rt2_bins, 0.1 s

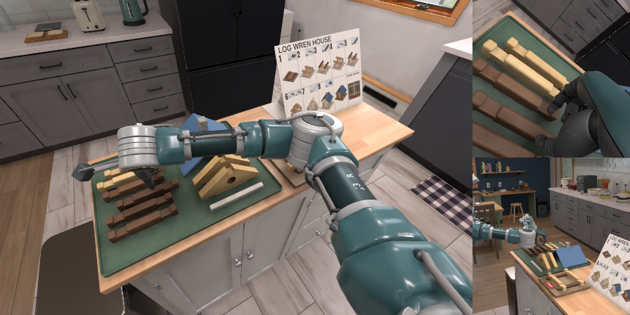R 539 86 991, 0 1 -100, 98 18 0, 18, tips 15 24 125, 15 70 125, 6 43 74, -10 40 66, -22 39 59. Base. Head -18 46. Camera 131 -26 1450, 65 -21 -73, -31 -95 0

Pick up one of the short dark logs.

0 128 128 128 128 128 128 208 128 128 128 128 128 128 128 128 128 128 128 128 128 128 128 128 128 128 128 128
